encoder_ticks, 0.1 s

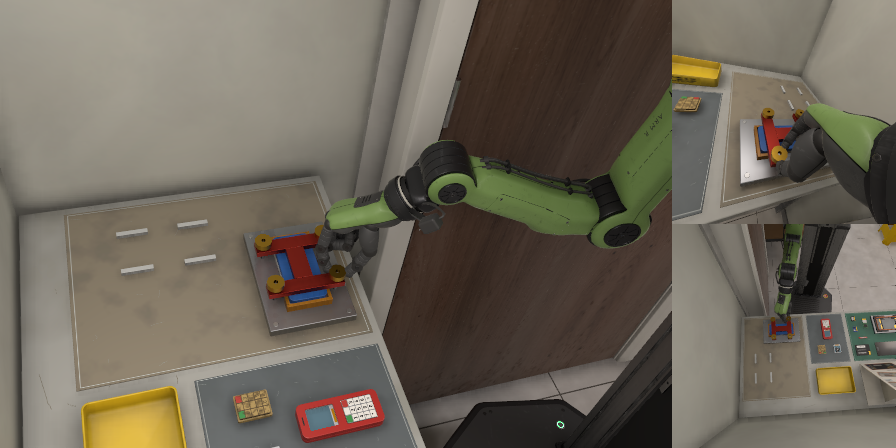R joints 1 2 111 -71 28, 509 -160 878, 13 24 -96, 93 -37 4, 6, tips 11 33 123, 16 64 125, 7 45 63, -10 43 56. Torso joints 773. Base. Camera 669 478 1706, -15 -65 -74, -99 10 11
2062,2074,3313,1244,2361,6,11,33,123,16,64,125,7,45,63,-10,43,56,773,0,0,2048

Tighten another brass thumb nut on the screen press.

2082,2065,3306,1212,2309,7,11,32,123,16,65,125,7,45,63,-10,43,56,773,0,0,2049
